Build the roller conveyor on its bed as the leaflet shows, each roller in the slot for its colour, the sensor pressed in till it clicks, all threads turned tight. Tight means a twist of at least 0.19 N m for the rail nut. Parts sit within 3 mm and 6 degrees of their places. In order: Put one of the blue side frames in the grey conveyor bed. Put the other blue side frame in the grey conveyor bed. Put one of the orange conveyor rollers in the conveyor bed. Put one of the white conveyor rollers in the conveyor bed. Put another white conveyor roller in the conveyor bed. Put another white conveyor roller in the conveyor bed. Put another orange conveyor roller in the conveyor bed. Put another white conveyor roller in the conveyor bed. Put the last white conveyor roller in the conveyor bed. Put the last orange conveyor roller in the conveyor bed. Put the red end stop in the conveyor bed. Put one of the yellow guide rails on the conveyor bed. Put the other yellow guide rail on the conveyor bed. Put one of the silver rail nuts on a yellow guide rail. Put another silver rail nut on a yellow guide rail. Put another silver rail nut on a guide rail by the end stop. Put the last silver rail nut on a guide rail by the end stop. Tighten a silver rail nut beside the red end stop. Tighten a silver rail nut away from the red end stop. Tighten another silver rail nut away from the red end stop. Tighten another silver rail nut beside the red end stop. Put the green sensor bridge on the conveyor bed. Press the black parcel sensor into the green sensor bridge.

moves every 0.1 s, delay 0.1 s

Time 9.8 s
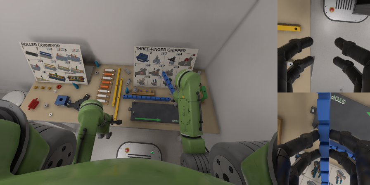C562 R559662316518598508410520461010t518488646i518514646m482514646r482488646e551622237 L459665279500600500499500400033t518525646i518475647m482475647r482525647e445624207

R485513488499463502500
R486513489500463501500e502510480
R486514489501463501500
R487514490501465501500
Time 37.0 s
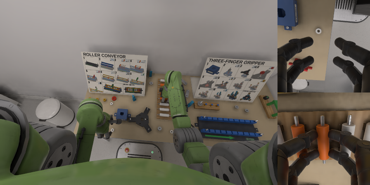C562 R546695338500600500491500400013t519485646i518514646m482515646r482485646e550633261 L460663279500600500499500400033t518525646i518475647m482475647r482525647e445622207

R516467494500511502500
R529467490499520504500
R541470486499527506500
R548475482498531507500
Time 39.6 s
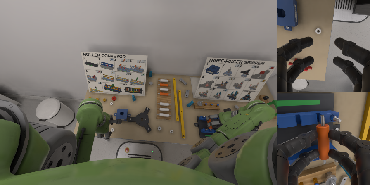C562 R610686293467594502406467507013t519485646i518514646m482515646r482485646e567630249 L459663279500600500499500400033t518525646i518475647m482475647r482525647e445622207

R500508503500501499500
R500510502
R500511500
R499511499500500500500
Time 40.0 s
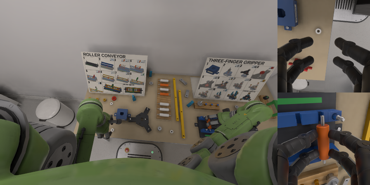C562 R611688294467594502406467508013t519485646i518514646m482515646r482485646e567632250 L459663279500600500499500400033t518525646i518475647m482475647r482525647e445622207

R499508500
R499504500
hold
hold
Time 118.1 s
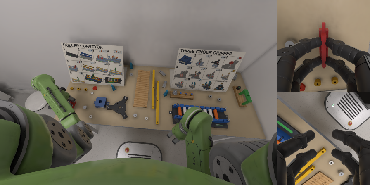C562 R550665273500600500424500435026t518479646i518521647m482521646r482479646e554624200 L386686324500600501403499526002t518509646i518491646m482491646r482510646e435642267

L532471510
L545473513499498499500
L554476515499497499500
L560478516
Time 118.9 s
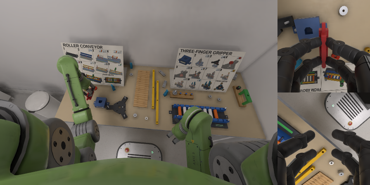C562 R549665273500600500424500435026t518479646i518521647m482521646r482479646e554624200 L425666335499600500402499520002t518509646i518491646m482492646r482510646e446633267

L560487509500497499500
L552490506500498499500
L542493504500498499500
L527496502
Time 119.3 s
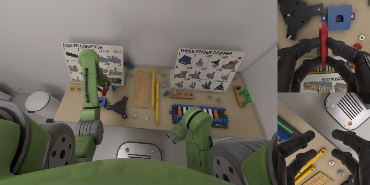C562 R549665273500600500424500435026t518479646i518521647m482521646r482479646e554624200 L448662339499600500401499516002t518509646i518491646m482491646r482510646e451627267

L512498500
hold
hold
L500500500500500499500
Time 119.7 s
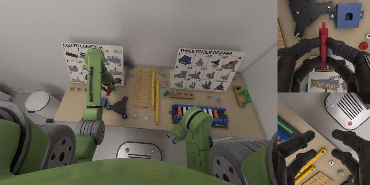C562 R549665273500600500424500435026t518479646i518521647m482521646r482479646e553624200 L453661339499600500401499515002t518509646i518491646m482492646r482510646e453626267

hold
B500498500
L500499499 B500491500
B500482500
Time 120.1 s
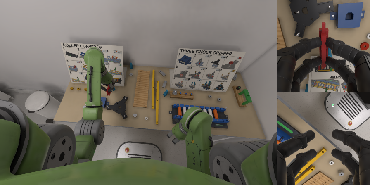C562 R549665273500600500424500435026t518479646i518521647m482521646r482479646e554624200 L453661340500600500401500515002t518509646i518491646m482492646r482510646e453626268

B500472499
B499463499
B499454499
B499448499
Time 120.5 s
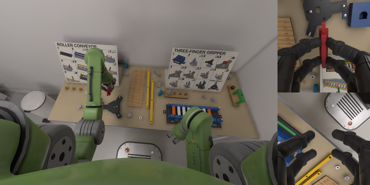C562 R550664273500600500424500435026t518479646i518521647m482521646r482479646e552624200 L454661339500600500401500515002t518509646i518491646m482492646r482510646e452625267

B499443499
B499439499
B499436499
B499434499
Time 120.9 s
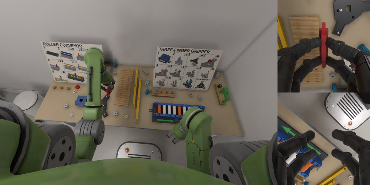C562 R550664273500600500424500435026t518479646i518521647m482521646r482479646e551624200 L453661339500600500401500515002t518509646i518491646m482492646r482510646e450625268

B499435499
B500437499
B500440499
B499444499
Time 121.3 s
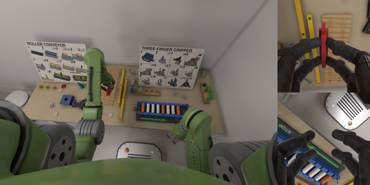C562 R549665273500600500424500435026t518479646i518521647m482521646r482479646e550624200 L453661340500600500401500515002t518509646i518491646m482491646r482510646e449625268

B499451499
B499459499
B500467499
B500476499
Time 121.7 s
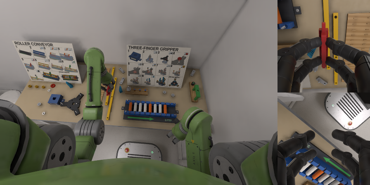C562 R549665273500600500424500435026t518479646i518521647m482521646r482479646e550624200 L452661339500600500401500515002t518509646i518491646m482491646r482510646e450625268

B500485500
hold
hold
hold
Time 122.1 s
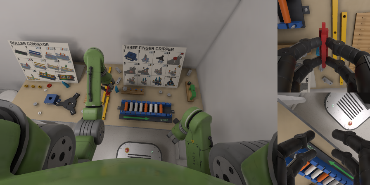C562 R549665273500600500424500435026t518479646i518521647m482521646r482479646e553624200 L452661339500600500401500515002t518509646i518491646m482492646r482510646e452626267

hold
hold
hold
hold
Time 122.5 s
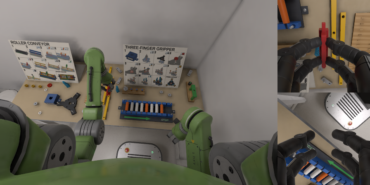C562 R550664273500600500424500435026t518479646i518521647m482521646r482479646e554624200 L453661339500600500401500515002t518509646i518491646m482492646r482510646e453625268

hold
hold
L510499497
L523499494500499500500
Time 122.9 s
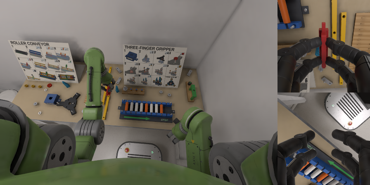C562 R549665273500600500424500435026t518479646i518521647m482521646r482479646e554624200 L453661339500600500401500515002t518509646i518491646m482492646r482510646e453625267

L538500490
L550501487500498500500
L557502485
L559504484500498499500
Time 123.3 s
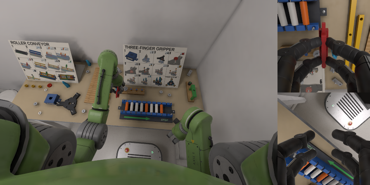C562 R549665273500600500424500435026t518479646i518521647m482521646r482479646e554624200 L471661335499600500401499513002t518509646i518491646m482492646r482510646e456625265

L560505485500498499500
L560506485
L560508485500499499500
L560509485500498499500
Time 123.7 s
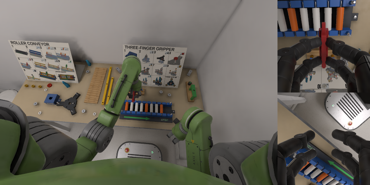C562 R549665273500600500424500435026t518479646i518521647m482521646r482479646e554624200 L492663330499600500401499511002t518509646i518491646m482492646r482510646e461624264

L560510485
L561511485500499499500
L560513486500499499500
L558514486
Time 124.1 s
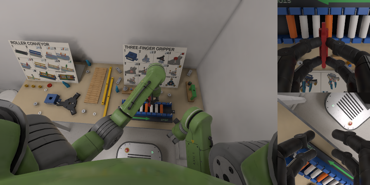C562 R549665273500600500424500435026t518479646i518521647m482521646r482479646e553624200 L518668324499600500400499509002t518509646i518491646m482492646r482510646e470623267

L555516487500499498500
L550517488500498498500
L537517491
L524515494
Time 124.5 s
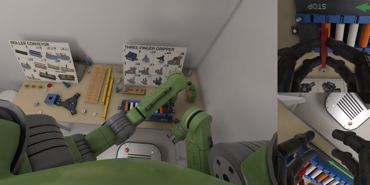C562 R549665273500600500424500435026t518479646i518521647m482521646r482479646e553624200 L543676318499600500400499507002t518509646i518491646m482491646r482510646e482622270

L511509497
L503503499
hold
hold
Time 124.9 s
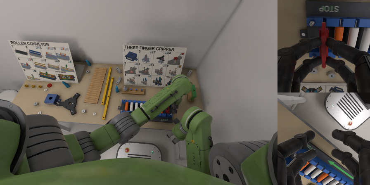C562 R549665273500600500424500435026t518479646i518521647m482521646r482479646e553624200 L547679317500600500400500507002t518509646i518491646m482492646r482510646e486622271

hold
hold
L498499500
hold
L498500500
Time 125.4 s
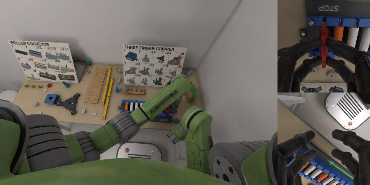C562 R549665273500600500424500435026t518479646i518521647m482521646r482479646e553624200 L547679318500600500400500507002t518509646i518491646m482492646r482510646e486622271

hold
Lt500482491i500524488m500523488
hold
hold
L499501499500502500500
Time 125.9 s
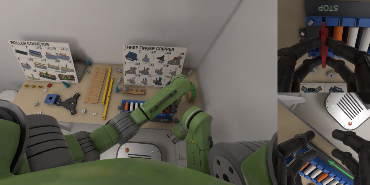C562 R549665273500600500424500435026t518479646i518521647m482521646r482479646e553624200 L547679318500600500400500507002t518508646i518490646m482491646r482510646e486622271

L499503499
L500506499
L500507499
L499507499
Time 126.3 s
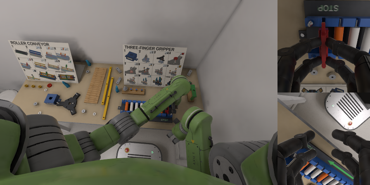C562 R549665273500600500424500435026t518479646i518521647m482521646r482479646e553624200 L547681318500600500400500509002t518508646i518490646m482491646r482510646e486623271

L499507499501501500500
L499508500
L499511500500500500500
L499513499
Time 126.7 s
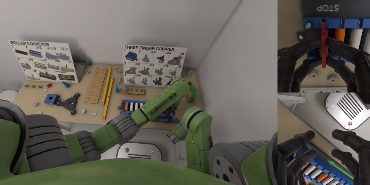C562 R549665273500600500424500435026t518479646i518521647m482521646r482479646e553624200 L547685318500600501400500509002t518508646i518490646m482491646r482510646e486624271

L499513499
L499511499
L499507499
hold
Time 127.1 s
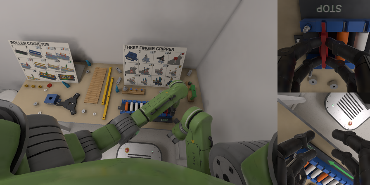C562 R549665273500600500424500435026t518479646i518521647m482521646r482479646e553624200 L547690318499600500400499509002t518508646i518490646m482491646r482510646e486625271

hold
L499499500
hold
hold
hold
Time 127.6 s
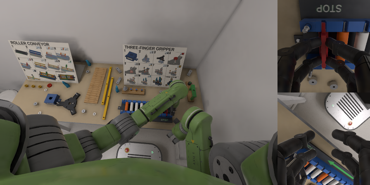C562 R549665273500600500424500435026t518479646i518521647m482521646r482479646e553624200 L547690318500600500400500509002t518508646i518490646m482491646r482509646e486625271

L499500499t500485492i500521489m500520490r500480490
Lt500494497i500509496m500509496r500491496
Lt500501500i500500501m500499500r500501500
Lt500501500i500499500
Lt500501500i500498500m500499500r500501500
Lt500502500m500498500r500502500
Lt500504500i500496500m500495500r500504500
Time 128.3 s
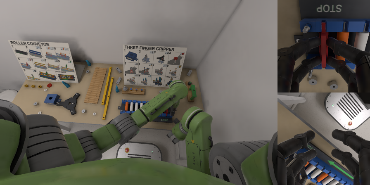C562 R549665273500600500424500435026t518479646i518521647m482521646r482479646e553624200 L547690318500600500400500509007t518511647i518488647m482489647r482512646e486625271

Lt500508500i500492500m500491500r500508500
Lt500507500i500494500m500493500r500506500
hold
hold
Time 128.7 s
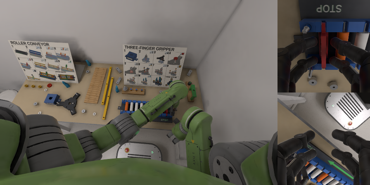C562 R549665273500600500424500435026t518479646i518521647m482521646r482479646e553624200 L547690318500600500400500509021t518519647i518481647m482481647r482519646e486625271

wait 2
L499492499
L498483500
L494479502
L488481505
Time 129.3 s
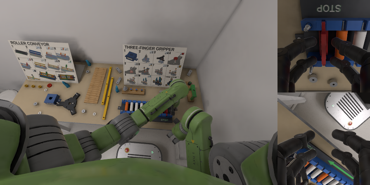C562 R549665273500600500424500435026t518479646i518521647m482521646r482479646e553624200 L547687318500600500400500509022t518519647i518481647m482481647r482519647e486624271

L475483511500500499500
L460486519500500498500
L447489525500499497500
L441491528499499497500
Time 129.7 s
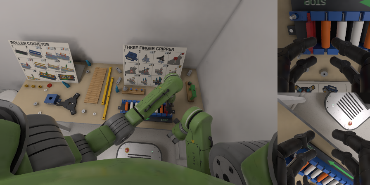C562 R549665273500600500424500435026t518479646i518521647m482521646r482479646e553624200 L537680322502600501400501509022t518519647i518481647m482481647r482519647e479624271

L439493529499499498500
L440493530500500498500
L441494529500500498500
L441494529500499498500
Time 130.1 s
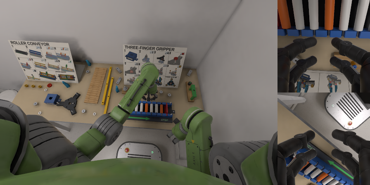C562 R549665273500600500424500435026t518479646i518521647m482521646r482479646e553624200 L513676334507600500401507508022t518519647i518481647m482481647r482519647e468626270

L440495529500499498500e484502510
L440496529500499498500e484501513
L440498530500499498500
L440499530500500498500
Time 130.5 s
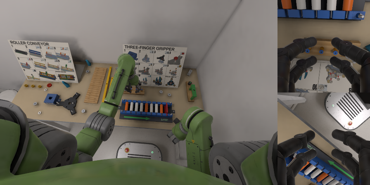C562 R549664273500600500424500435026t518479646i518521647m482521646r482479646e553624200 L491674345510599499401510507022t518519647i518481647m482481647r482519646e461626274

L440502529500500498500
L441504529500499498500
L441508529501499498500
L442512528501499498500
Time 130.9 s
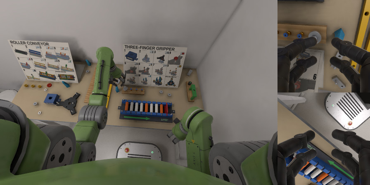C562 R549664273500600500424500435026t518479646i518521647m482521646r482479646e553624200 L463675359515599498401515506022t518519647i518481647m482481647r482519647e453624283

L447517525501499498500
L456521522
L470524515501500500500
L483524508
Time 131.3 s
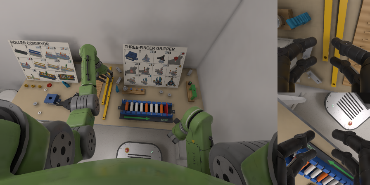C562 R549664273500600500424500435026t518479646i518521647m482521646r482479646e554624200 L442682369519598498402519505022t518519647i518481647m482481647r482519647e444621294

L493517503
hold
hold
L502500499
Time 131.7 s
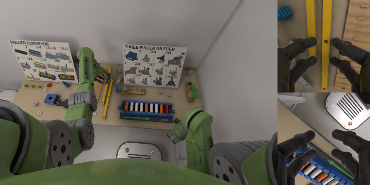C562 R549664273500600500424500435026t518479646i518521647m482521646r482479646e554624199 L437689371519598499402519505022t518519647i518481647m482481647r482519647e441621297

L501501499t500499500i500501500m500501500r500499500
L502510499t500497499i500505498m500505499r500496499
L503521499500499500500t500499500i500501500m500501500r500499500
L503526498
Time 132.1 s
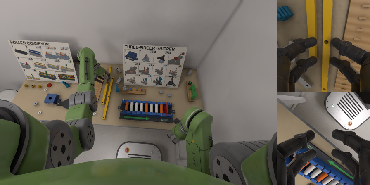C562 R549664273500600500424500435026t518479646i518521647m482521646r482479646e554624200 L437690372519598499402519505020t518518646i518482646m482482646r482518646e442622297

L501524499
L501515499i500499500
L500506499
hold
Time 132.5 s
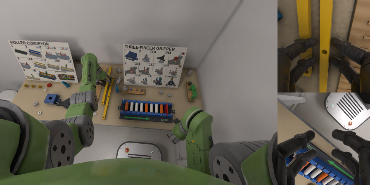C562 R549664273500600500424500435026t518479646i518521647m482521646r482479646e554624199 L438700371519598499402519505019t518518646i518482647m482482647r482518646e442623298

hold
Lt500500501i500502500m500502500r500499500
Lt500496500i500505500m500505500r500496500
hold
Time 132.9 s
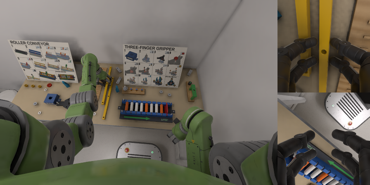C562 R549664273500600500424500435026t518479646i518521647m482521646r482479646e554624200 L438700372518598499402518505018t518517646i518483647m482483647r482517646e442623298

Lt500495500i500505500m500505500r500495500
Lt500499500i500503499m500503499r500498499
Lt500492497i500513495m500513495r500488495
Lt500486493i500522489m500522489r500479490
Lt500482491i500526486m500526486r500475487
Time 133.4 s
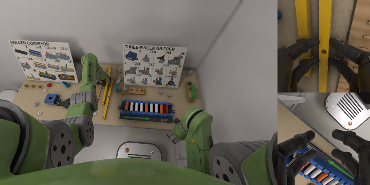C562 R549664273500600500424500435026t518479646i518521647m482521646r482479646e554624200 L438700372518598499402518505012t518514647i518486647m482486647r482514646e442623298

L501500498i500525488m500525488
L501492498t500483492i500524488m500524488r500476488
L501482498
L500473494501503500500
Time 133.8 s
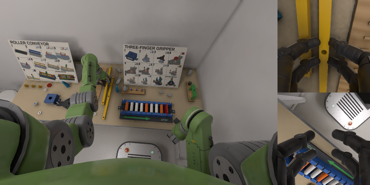C562 R549664273500600500424500435026t518479646i518521647m482521646r482479646e554624200 L438699371519598499402519505010t518513646i518487646m482487646r482514646e442623297

L500471486500506500500
L502468473500513501500
L505464462501520502500e508509469
L510465454501526502500e510510465
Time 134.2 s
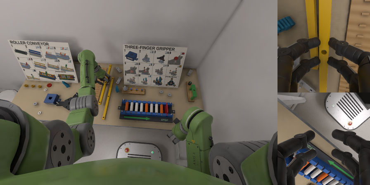C562 R549664273500600500424500435026t518479646i518521647m482521646r482479646e554624199 L438690367518598499402518511010t518513646i518487646m482487646r482514646e443624291

L514468453500529502500
L519475458499530502500
L525483464499530502500
L535490470498530501500
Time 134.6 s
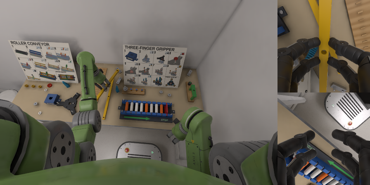C562 R549665273500600500424500435026t518479646i518521647m482521646r482479646e554624200 L443676348513599495415513550010t518513646i518487646m482487646r482514646e448628276

L544496475498530501500
L552500481498530500500
L558503485498529500500
L562504488497527499500
